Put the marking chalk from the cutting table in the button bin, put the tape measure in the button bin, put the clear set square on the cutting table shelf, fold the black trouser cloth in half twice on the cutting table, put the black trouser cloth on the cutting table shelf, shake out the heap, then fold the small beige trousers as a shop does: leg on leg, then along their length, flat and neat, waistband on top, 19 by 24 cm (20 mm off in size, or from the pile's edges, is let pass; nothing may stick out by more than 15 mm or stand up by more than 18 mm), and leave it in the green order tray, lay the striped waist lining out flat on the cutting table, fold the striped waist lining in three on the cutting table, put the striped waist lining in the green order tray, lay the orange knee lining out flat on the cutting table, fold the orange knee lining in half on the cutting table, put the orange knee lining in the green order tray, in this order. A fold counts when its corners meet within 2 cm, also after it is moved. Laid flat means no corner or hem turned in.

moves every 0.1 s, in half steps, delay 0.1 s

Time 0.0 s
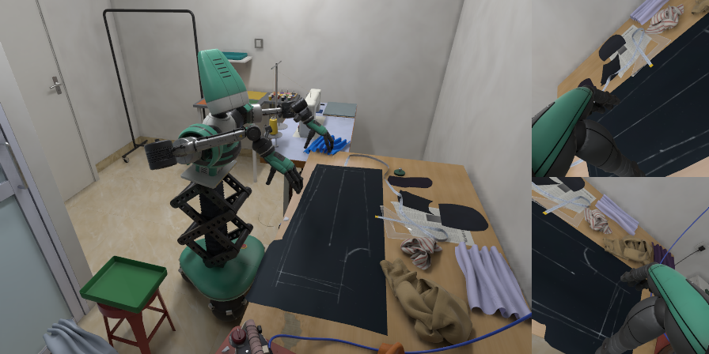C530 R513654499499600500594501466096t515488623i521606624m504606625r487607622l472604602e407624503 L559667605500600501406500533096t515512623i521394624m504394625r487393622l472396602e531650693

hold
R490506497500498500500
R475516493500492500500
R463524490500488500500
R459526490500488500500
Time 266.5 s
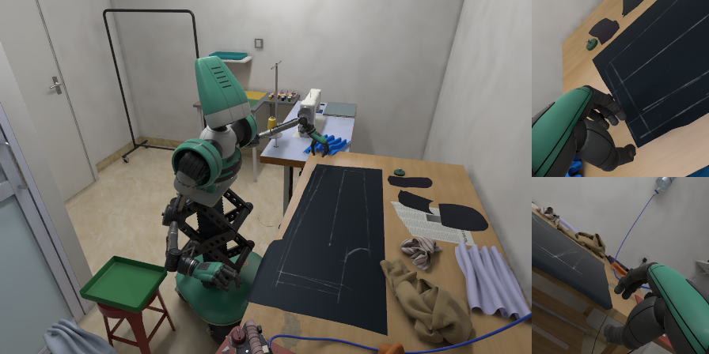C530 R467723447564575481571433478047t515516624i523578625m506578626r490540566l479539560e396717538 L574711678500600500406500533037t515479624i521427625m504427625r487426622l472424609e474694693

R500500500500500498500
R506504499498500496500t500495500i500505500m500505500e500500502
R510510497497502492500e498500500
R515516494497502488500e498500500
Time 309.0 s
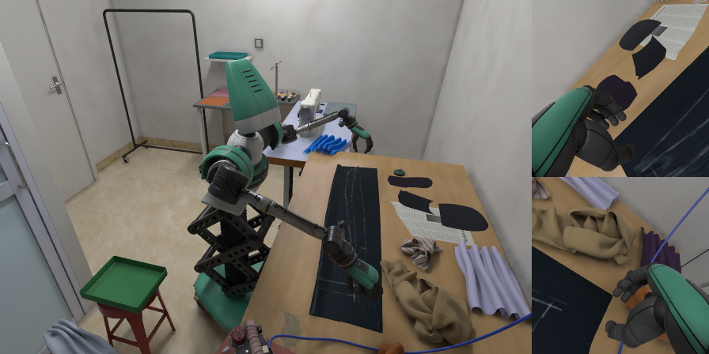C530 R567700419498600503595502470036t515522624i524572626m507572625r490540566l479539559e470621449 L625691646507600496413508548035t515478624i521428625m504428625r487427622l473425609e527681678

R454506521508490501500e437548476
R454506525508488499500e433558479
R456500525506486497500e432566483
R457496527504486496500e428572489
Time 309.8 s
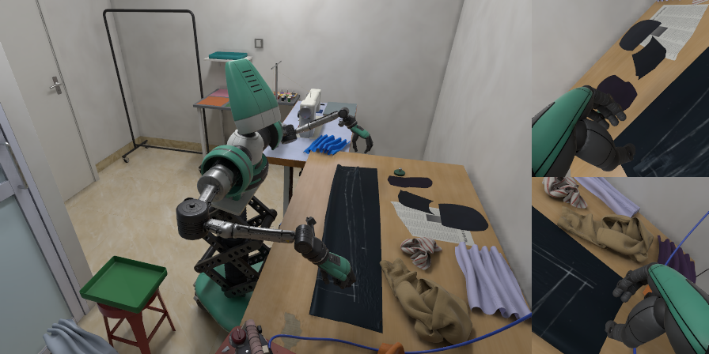C530 R549699429503600509599498486036t515522624i524572626m507572625r490540566l479539559e443648444 L625690646507600496413509548035t515478624i521428625m504428625r487427622l473425609e527681678

R469484509493496489500
R470482505493500491500e474578523
R472484501493502491500e481576526
R476484499493504491500e489570527
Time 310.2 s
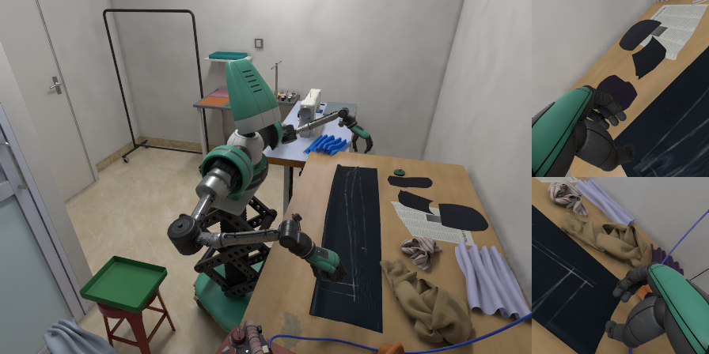C530 R543696431511599503599489488036t515522624i524572626m507572625r490540566l479539559e435667448 L624690646507600496413508548035t515478624i521428625m504428625r487427622l473425609e527681678

R478488498493506493500e493558525
R482490498495506494500e496544521
R488494497498504496500e500534516
R494494499498502498500e501520510
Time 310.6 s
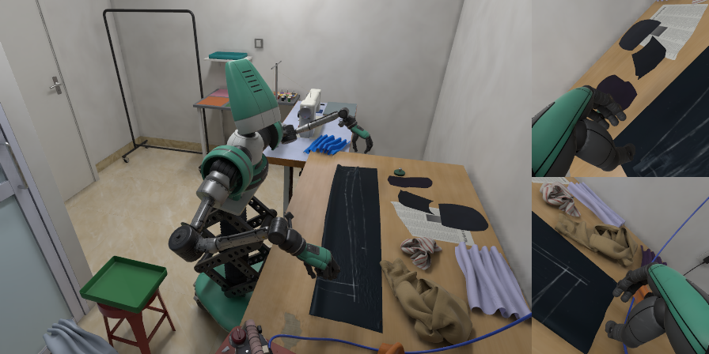C530 R539693430517599498597483485036t515522624i524572626m507572625r490540566l479539559e432681454 L624690646507600496413508548035t515478624i521428625m504428625r487427622l473425609e527681678

R496498500
hold
hold
L504500481500504498500
L508500459500510498500
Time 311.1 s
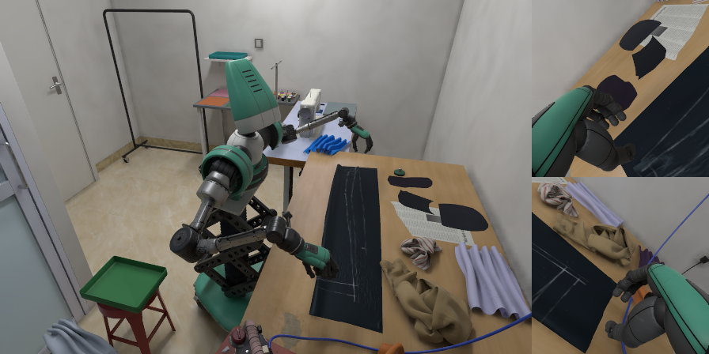C530 R539693430517599497597483485036t515522624i524572626m507572625r490540566l479539559e433683455 L625690646507600496413508548035t515478624i521428625m504428625r487427622l473425609e527681678

L513502432500516498500
L517502416498518500500
L518502408498520500500
L518500406498520498500
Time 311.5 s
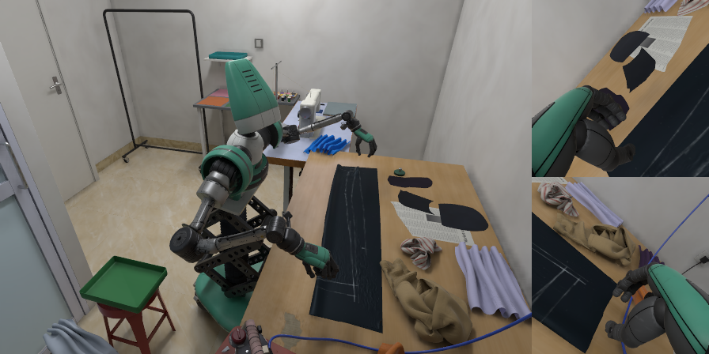C530 R539693430517599497597483485036t515522624i524572626m507572625r490540566l479539559e433683455 L627691634507600495418509557035t515478624i521428625m504428625r487427622l473425609e533680675

L516502406498522496500
L516502408498522498500
L518502408498520498500
L518502408498520498500
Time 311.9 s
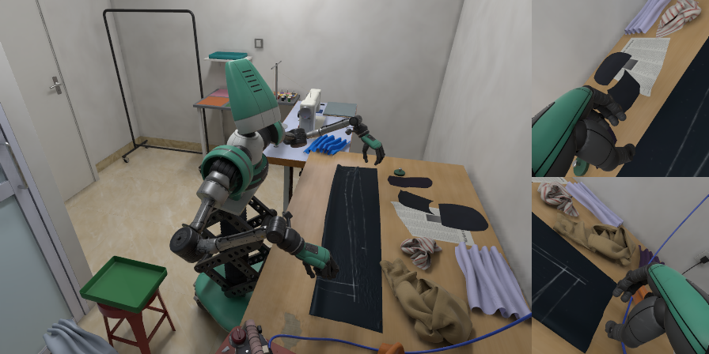C530 R539693430517599497597483485036t515522624i524572626m507572625r490540566l479539559e433683455 L630691614507599493428510569035t515478624i521428625m504428625r487427622l473425609e542682666

L518502408498520498500
L516502408498520498500
L516502408498520498500
L516502408498520496500
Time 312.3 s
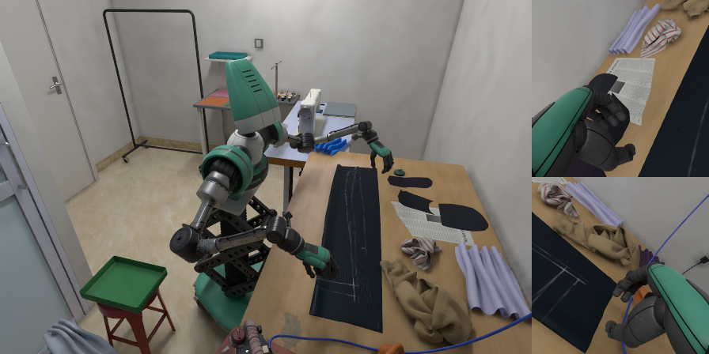C530 R539693430517599497597483485036t515522624i524572626m507572625r490540566l479539559e433683455 L634692596507599491438511577035t515478624i521428625m504428625r487427622l473425609e551683653

L518502408498520496500
L517502412498520498500
L512502426498516498500
L508502447498512498500
